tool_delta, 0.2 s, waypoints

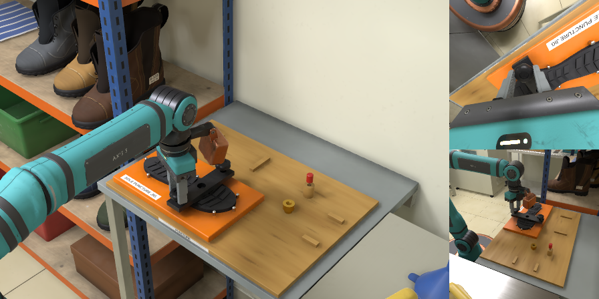R -114 898 1087, 0 100 0, -46 0 89, 37. Camera 981, -1 58 81, 100 1 0

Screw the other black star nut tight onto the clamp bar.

R500500500499499574463
